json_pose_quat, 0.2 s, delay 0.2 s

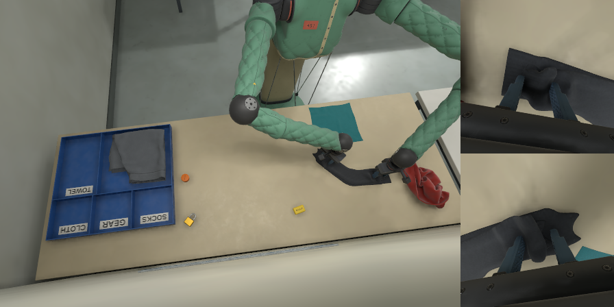R 696 17 18, 0 0 -100, -83 -56 0, 44. L 820 264 19, 7 0 -100, 3 -100 0, 44. Base. Camera 1086 -522 1237, -37 3 -93, 13 99 -2
{"right": {"position": [0.696, 0.017, 0.018], "rotation": [0.000, 0.884, -0.468, -0.002], "gripper": 0.044}, "left": {"position": [0.820, 0.264, 0.019], "rotation": [0.001, -0.999, -0.014, -0.036], "gripper": 0.044}, "base": [0.000, 0.000, 0.000]}

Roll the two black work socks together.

{"right": {"position": [0.695, 0.018, 0.060], "rotation": [0.000, 0.884, -0.468, -0.001]}, "left": {"position": [0.820, 0.264, 0.062], "rotation": [0.002, -0.999, -0.015, -0.036]}}
